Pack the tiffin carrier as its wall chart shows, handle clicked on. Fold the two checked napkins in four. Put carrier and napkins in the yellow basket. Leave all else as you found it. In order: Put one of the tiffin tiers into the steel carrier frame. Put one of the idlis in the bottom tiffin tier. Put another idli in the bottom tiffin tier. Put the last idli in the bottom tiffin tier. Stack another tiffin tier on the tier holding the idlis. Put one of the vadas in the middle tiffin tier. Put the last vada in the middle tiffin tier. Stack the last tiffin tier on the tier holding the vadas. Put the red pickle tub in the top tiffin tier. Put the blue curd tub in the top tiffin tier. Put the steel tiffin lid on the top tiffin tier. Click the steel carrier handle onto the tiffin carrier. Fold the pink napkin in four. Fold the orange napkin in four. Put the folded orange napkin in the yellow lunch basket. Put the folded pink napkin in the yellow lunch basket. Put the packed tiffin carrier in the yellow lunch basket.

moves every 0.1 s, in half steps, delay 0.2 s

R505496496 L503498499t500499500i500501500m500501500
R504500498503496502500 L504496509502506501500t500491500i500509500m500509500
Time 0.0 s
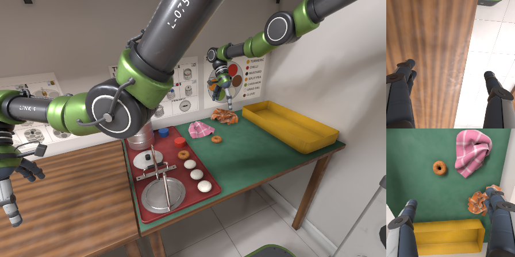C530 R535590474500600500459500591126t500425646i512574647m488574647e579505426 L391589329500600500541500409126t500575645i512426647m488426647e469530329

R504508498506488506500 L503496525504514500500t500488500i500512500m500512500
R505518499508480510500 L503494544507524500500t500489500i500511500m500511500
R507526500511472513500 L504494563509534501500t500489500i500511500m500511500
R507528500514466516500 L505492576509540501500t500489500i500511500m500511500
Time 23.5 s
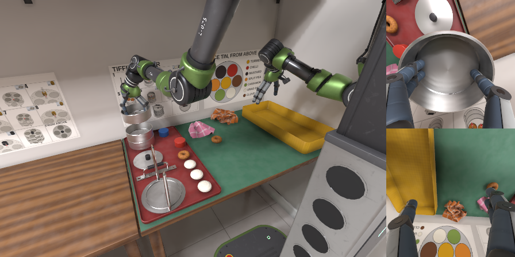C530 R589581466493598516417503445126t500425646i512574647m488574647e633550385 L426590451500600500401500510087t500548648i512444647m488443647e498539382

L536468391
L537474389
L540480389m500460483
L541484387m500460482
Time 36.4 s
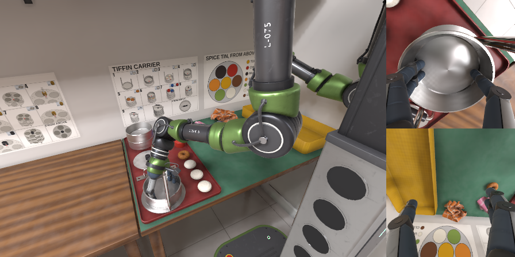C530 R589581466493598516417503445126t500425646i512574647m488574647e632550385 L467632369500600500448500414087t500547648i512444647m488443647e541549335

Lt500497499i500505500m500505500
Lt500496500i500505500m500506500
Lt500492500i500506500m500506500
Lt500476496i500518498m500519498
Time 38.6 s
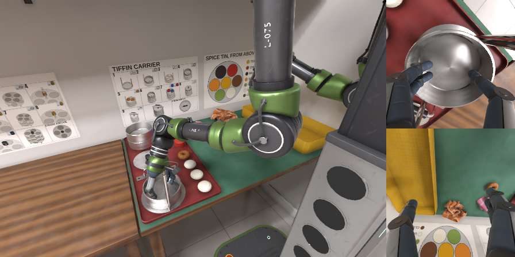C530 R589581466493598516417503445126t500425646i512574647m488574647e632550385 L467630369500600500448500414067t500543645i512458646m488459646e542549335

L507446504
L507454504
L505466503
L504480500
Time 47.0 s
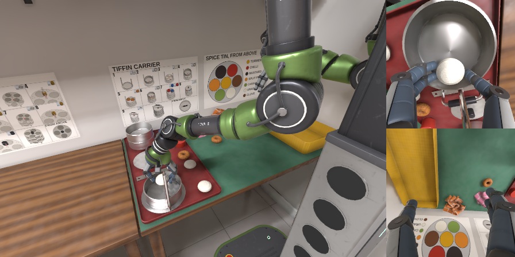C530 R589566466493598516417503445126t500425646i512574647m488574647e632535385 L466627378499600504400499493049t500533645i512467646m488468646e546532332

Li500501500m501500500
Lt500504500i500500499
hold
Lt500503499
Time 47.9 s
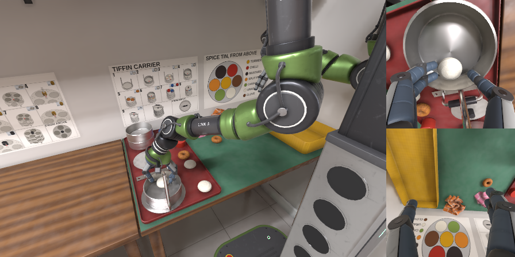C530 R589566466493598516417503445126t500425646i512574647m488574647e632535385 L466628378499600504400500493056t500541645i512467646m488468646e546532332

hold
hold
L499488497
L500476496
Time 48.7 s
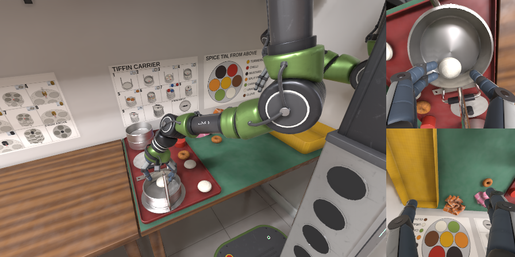C530 R589566466493598516417503445126t500425646i512574647m488574647e632535385 L465625378499600504400499493061t500545645i512467646m488469646e547532332

L504486498
hold
hold
L511484505t500497500i500493501m500492501
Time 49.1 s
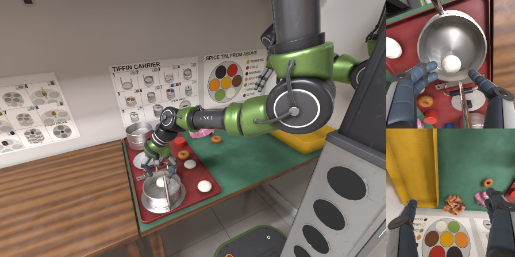C530 R589566466493598516417503445126t500425646i512574647m488574647e632535385 L466619377499600504400499493059t500543646i512467646m488469646e549531330

L525472513500498500500t500499500i500491501m500490501
L539468521498488499500
L547476526498476499500i500496500
L554486531498464499500
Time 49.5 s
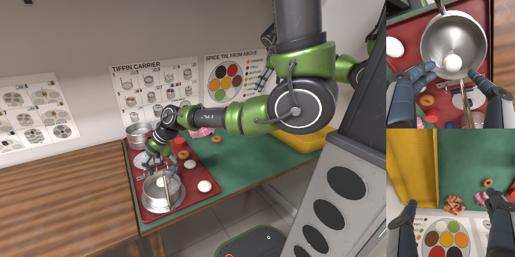C530 R589566466493598516417503445126t500425646i512574647m488574647e632535385 L468617378499600503400500493062t500542646i512462647m488463647e550531328

L556494532498458499500
L556498534497456498500
L555500536497454498500
L551504543497454498500
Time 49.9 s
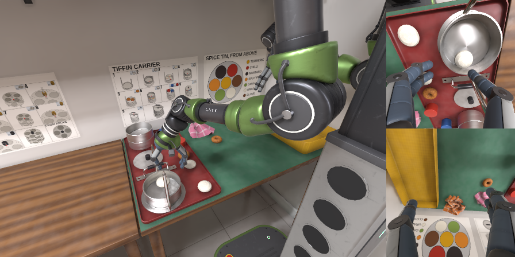C530 R589566466493598516417503445126t500425646i512574647m488574647e632535385 L476614383499600502403500476067t500542646i512458647m488459647e546531323

L545508549498454499500
L537516555498454499500
L530522563498454499500
L525526567499454497500
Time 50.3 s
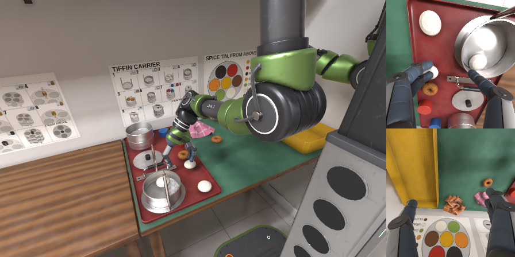C530 R589566466493598516417503445126t500425646i512574647m488574647e632535385 L484615390499600500412500452067t500542646i512458647m488459647e537532325

L523530570501456498500
L520536566501458498500
L518544558500462500500
L514562539500474500500
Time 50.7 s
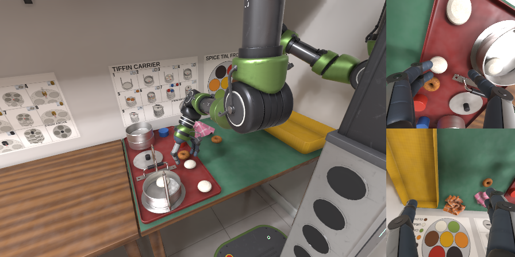C530 R589566466493598516417503445126t500425646i512574647m488574647e632535385 L489619401500600500428500431067t500542646i512458647m488459647e530535336

L508576521
L503574507
L502558501
L501534498
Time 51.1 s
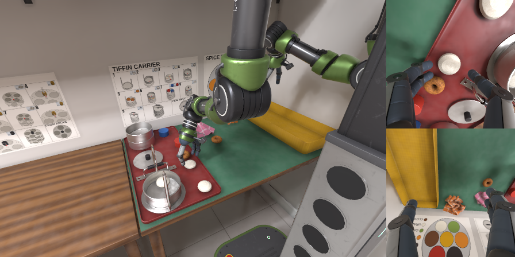C530 R589566466493598516417503445126t500425646i512574647m488574647e633535385 L491629409499600500441499420067t500542646i512458647m488459647e526536348

hold
hold
hold
hold
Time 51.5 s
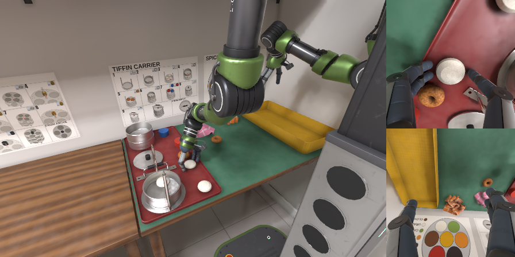C530 R589566466493598516417503445126t500425646i512574647m488574647e633535385 L491636409500600500441500419067t500542646i512458647m488459647e524535353

Lt500495500i500505500m500505500
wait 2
Lt500495500i500505500m500505500
Lt500495500i500505500m500505500
Lt500495500i500505500m500505500
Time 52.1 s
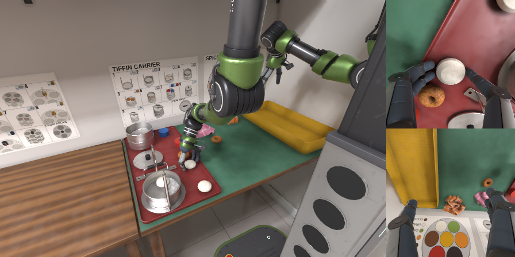C530 R589566466493598516417503445126t500425646i512574647m488574647e633535385 L491636409500600500441500419059t500538646i512462647m488463647e524535353

Lt500494500i500505500m500505500
Lt500499500i500501500m500506500
Lt500498499i500502499m500502499
Lt500495499i500504499m500504499
Lm500503499
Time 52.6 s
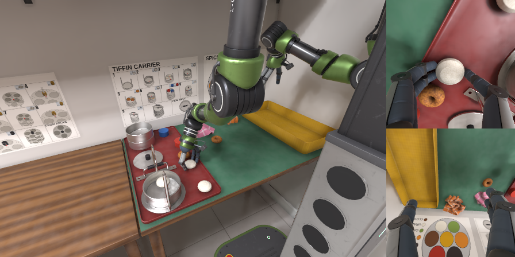C530 R589566466493598516417503445126t500425646i512574647m488574647e633535385 L491636409500600500441500419050t500534646i512466647m488468647e524535353

hold
Lt500495499
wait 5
L500482496
L499466490500498500500
L498450476499494497500
L496442460499490495500
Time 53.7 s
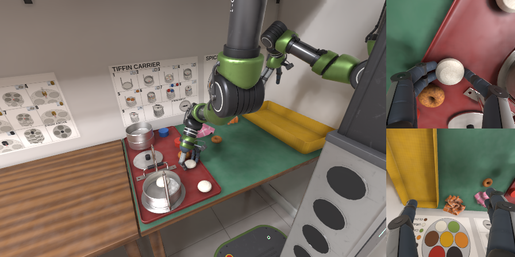C530 R589566466493598516417503445126t500425646i512574647m488574647e633535385 L491636409500600500441500419048t500532645i512466646m488468647e524535352

L498446442496484491500
L498452431495480490500
L498460423493476489500
L497464421493474489500
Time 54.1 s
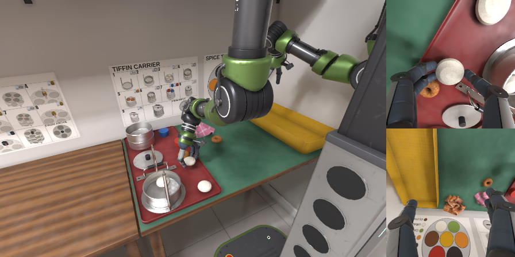C530 R589566466493598516417503445126t500425646i512574647m488574647e633535385 L491627403502600499445501417048t500532645i512466646m488468647e527536345

L492466420493474489500
L488470420493474489500
L477478423493478489500
L466488425493482489500
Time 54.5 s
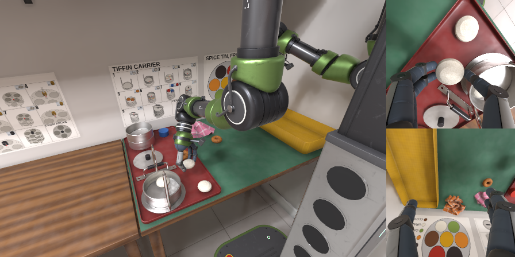C530 R589566466493598516417503445126t500425646i512574647m488574647e632535385 L490621391509600497457501410048t500532645i512466646m488468647e531535337

L454496430493484489500
L445502436493486489500
L436506444493486489500
L431512456492490490500
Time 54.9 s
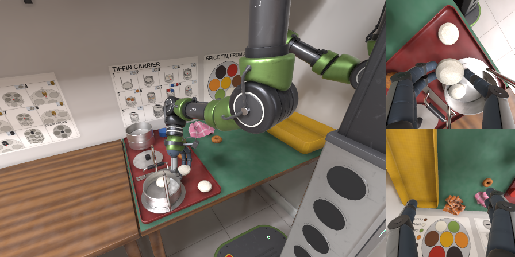C530 R589566466493598516417503445126t500425646i512574647m488574647e632535385 L485618378517598495468500405048t500532645i512466646m488468647e535535337

L445532464494492494500
L465550474496496495500
L485554482
L499544490
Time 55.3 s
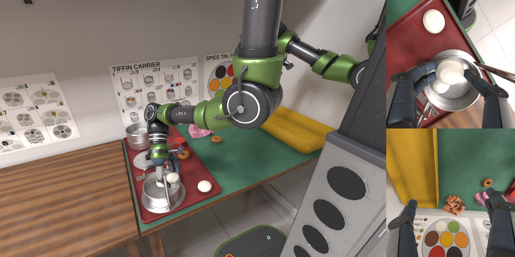C530 R589566466493598516417503445126t500425646i512574647m488574647e632535385 L475621370524597492475499403048t500532645i512466646m488468647e531535343

L503526495
L504512498
hold
hold
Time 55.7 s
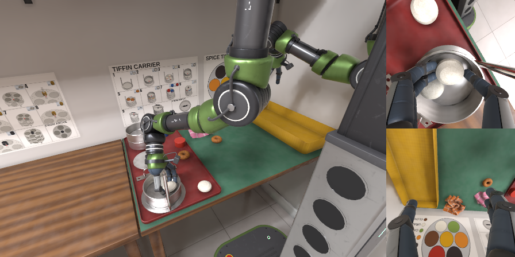C530 R589566466493598516417503445126t500425646i512574647m488574647e632535385 L473628368525596492475498403048t500532645i512466646m488468647e527536346

hold
Lt500497500i500503500
Lt500499500i500501500m500501500
Lt500501500i500499500m500499500
Lt500502500i500497500m500497500
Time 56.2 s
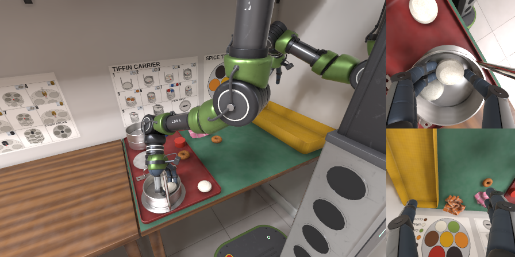C530 R589566466493598516417503445126t500425646i512574647m488574647e632535385 L473629368525597492475498403049t500533646i512467647m488468647e527536346

Lt500503500i500496500m500496500
hold
Lt500502500i500497500
Li500497500
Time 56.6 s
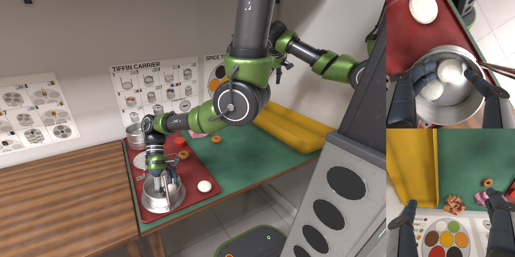C530 R589566466493598516417503445126t500425646i512574647m488574647e632535385 L473629368525597492475498403053t500535646i512465647m488465647e527536346

Li500497500
Li500497500
Li500497500
Li500497500
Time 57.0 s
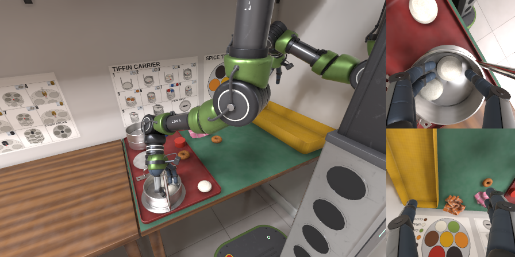C530 R589566466493598516417503445126t500425646i512574647m488574647e632535385 L473629368525597492475498403056t500536646i512463647m488464647e527536346

Li500497500
Li500497500
Li500497500
Li500497500
hold
L500492500i500497500
L500482500
L497468501
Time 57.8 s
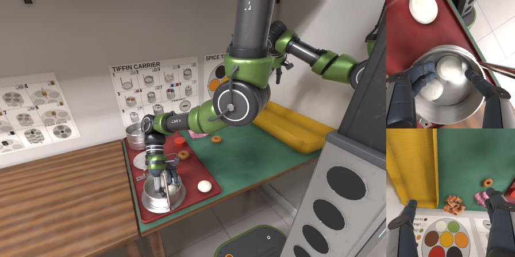C530 R589566466493598516417503445126t500425646i512574647m488574647e632535385 L473629368525597492475498403056t500536646i512462646m488464647e527536346

L496454502t500501500i500502500
L493450503i500503500
L496458502
L497472501t500501500i500502500
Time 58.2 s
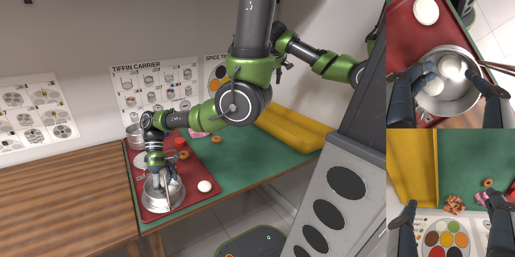C530 R589566466493598516417503445126t500425646i512574647m488574647e632535385 L473625369525597492475498403058t500536646i512460646m488464647e528536345

L500484500
hold
hold
hold
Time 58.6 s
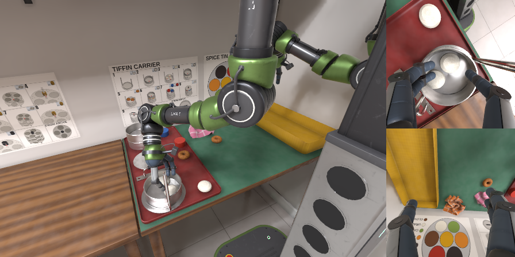C530 R589566466493598516417503445126t500425646i512574647m488574647e632535385 L472619369525597492475498403057t500537646i512463646m488464647e529536345

L515498507501502505500t500504500i500496500m500496500
L530498516505502510500t500505500m500495500
L551496524507504516500i500496500
L565496528508506521500
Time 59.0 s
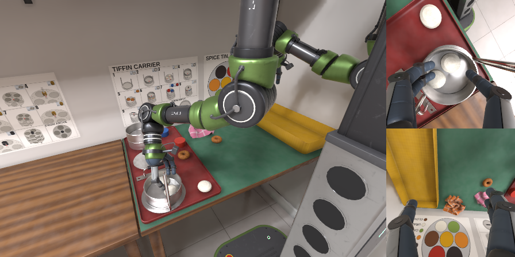C530 R589566466493598516417503445126t500425646i512574647m488574647e632535385 L473619370523597492475498403060t500539646i512461647m488462647e529536344

L574498524508506521500
L580500518509506520500
L582502512510506518500
L582506508508506517500
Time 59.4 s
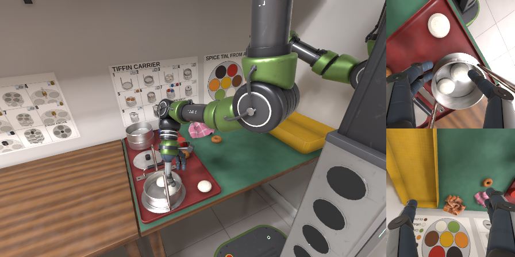C530 R589566466493598516417503445126t500425646i512574647m488574647e632535385 L483619374512599495472499404066t500542646i512459646m488459647e536535336

L580514504508506514500
L576524502505506510500
L568536500503508507500
L559550496501510503500
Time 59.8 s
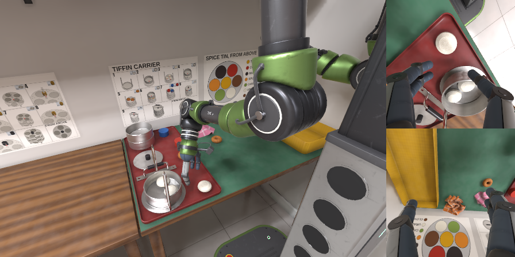C530 R589566466493598516417503445126t500425646i512574647m488574647e632535385 L496620376502600499469500405066t500542646i512459646m488459647e539532325

L544562497
L528568496
L515560498
L508546498
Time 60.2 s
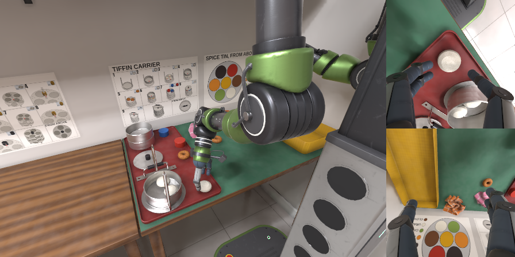C530 R589566466493598516417503445126t500425646i512574647m488574647e632535385 L505629376499600499464499407066t500542646i512459646m488459647e535532320

L504526498
hold
hold
hold
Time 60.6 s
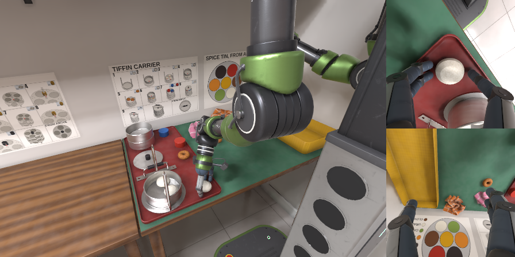C530 R589566466493598516417503445126t500425646i512574647m488574647e632535385 L506636376500600499464499407066t500542646i512459646m488459647e533533323

Lt500496500i500504500m500504500
Lt500495500i500505500m500505500
L500500500t500495500i500505500m500505500
Lt500495500i500505500m500505500
Lt500495500i500505500m500505500
Lt500495500i500505500m500505500
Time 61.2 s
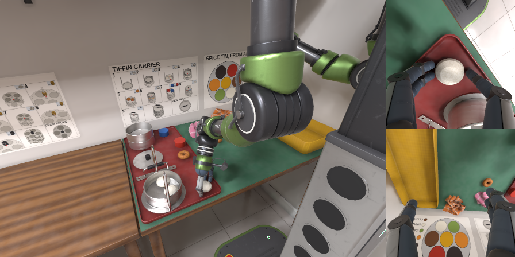C530 R589566466493598516417503445126t500425646i512574647m488574647e632535385 L506636376500600500464500407058t500538646i512463646m488463647e533533324

Lt500495500i500505500m500505500
Lt500500499i500499500m500501500
Lt500497499i500502499m500502499
Lt500495499i500503499m500503499
hold
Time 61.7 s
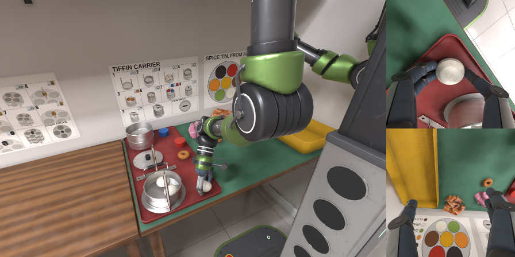C530 R589566466493598516417503445126t500425646i512574647m488574647e632535385 L506636376500600500464500407050t500534646i512467647m488467647e533533324

Li500503500m500503500
hold
hold
Li500504500
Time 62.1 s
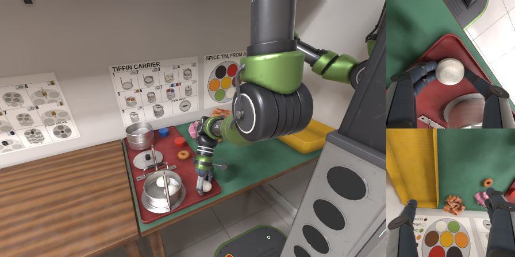C530 R589566466493598516417503445126t500425646i512574647m488574647e632535385 L506636376500600500464500407049t500533645i512467646m488467646e533533324

hold
L502500501
hold
hold
L501500498
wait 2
L498482499
L496464500
L482444503502496501500
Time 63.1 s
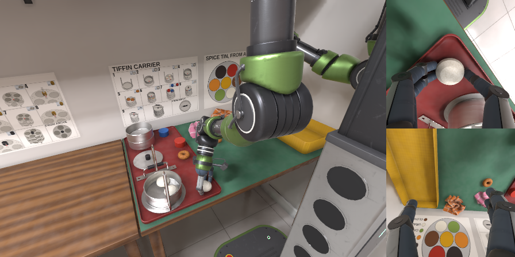C530 R589566466493598516417503445126t500425646i512574647m488574647e632535385 L506636376500600500464500407049t500533645i512467647m488467646e533533324

L469434505502492501500
L454434507500488500500
L441438508500484500500
L431448505498482503500
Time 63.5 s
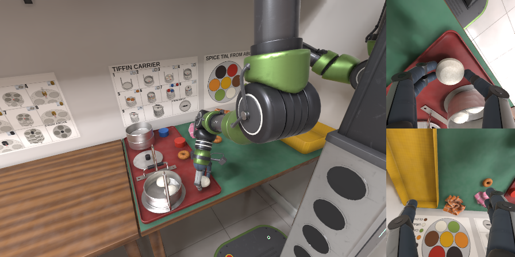C530 R589566466493598516417503445126t500425646i512574647m488574647e632535385 L504629377500600500466500406049t500533645i512467647m488467647e535532321

L424458498498480508500
L422472490494478513500
L417484482494478517500
L418494478493478519500
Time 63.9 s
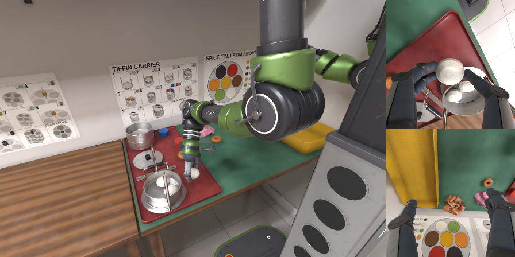C530 R589566466493598516417503445126t500425646i512574647m488574647e632535385 L493620378499600500475499403049t500533645i512467647m488467647e538532325

L420498474494478522500
L429500475494472522500
L440500475495466520500
L452502478497462517500
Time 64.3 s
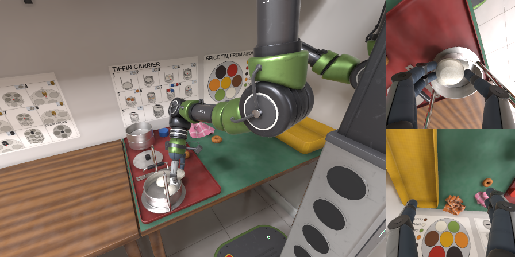C530 R589566466493598516417503445126t500425646i512574647m488574647e632535385 L479618375489599496488494401049t500533645i512467647m488467647e538534331

L460502480498458515500
L464504483498458515500
L467504482500456516500
L470506484500456516500
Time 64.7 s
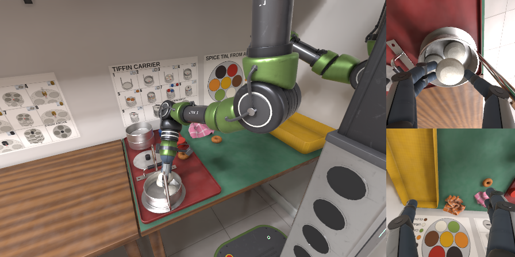C530 R589566466493598516417503445126t500425646i512574647m488574647e632535385 L470618371481598490509492401049t500533645i512467647m488467647e536535336

L473512483501458514500
L473534486499470509500
L476554485
L481556489499494502500
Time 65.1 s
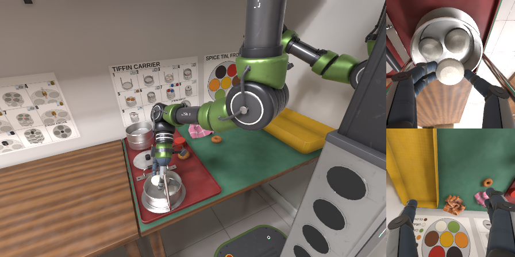C530 R589566466493598516417503445126t500425646i512574647m488574647e632535385 L464620368475596485534494406049t500533645i512467647m488467647e533535341

L488546493
L495528497
hold
hold
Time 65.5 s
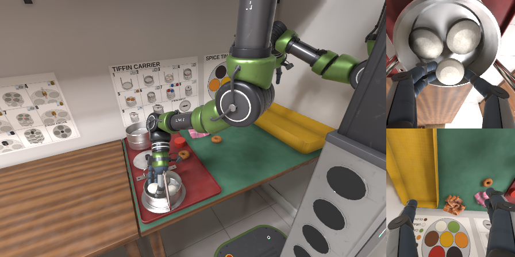C530 R589566466493598516417503445126t500425646i512574647m488574647e632535385 L461628366475595482541494409049t500533645i512467647m488467647e528536345

hold
hold
Lt500498500i500502500m500501500
Lt500499500i500500501m500501500
Lt500502500i500498500m500498500
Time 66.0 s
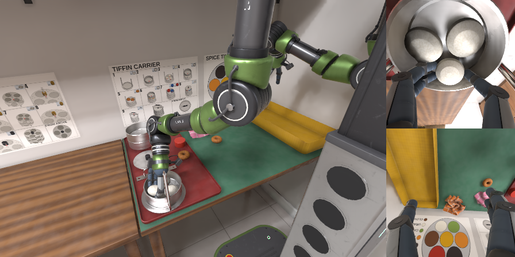C530 R589566466493598516417503445126t500425646i512574647m488574647e632535385 L461630366475595482541494409049t500533645i512467647m488467647e527536346

Lt500503500i500497500m500497500
Lt500503500m500496500
L501498498i500497500m500497500
hold
